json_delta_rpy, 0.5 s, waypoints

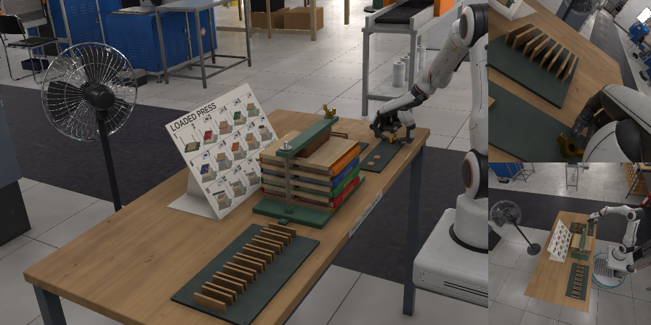R 456 -423 8, 0 0 -100, 100 -7 0, 22, tips 24 36 155, 24 98 156, 9 61 105, -14 57 94, -30 56 84. Base. Camera -132 1271 762, 54 -74 -41, -83 -56 -8

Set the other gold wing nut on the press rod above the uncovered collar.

{"arm": {"position": {"x": 0.4, "y": -1.0, "z": -0.4}, "rotation": {"roll": -0.1, "pitch": -0.1, "yaw": 0.0}, "grip": 0.07, "thumb": {"thumb_x": 1.0, "thumb_y": 11.0, "thumb_z": 0.0}, "index": {"index_x": 2.0, "index_y": -11.0, "index_z": 0.0}, "middle": {"middle_x": 0.0, "middle_y": 0.5, "middle_z": -0.6}, "ring": {"ring_x": -0.1, "ring_y": 0.0, "ring_z": -0.1}, "little": {"little_x": 0.3, "little_y": 0.0, "little_z": 0.2}}}
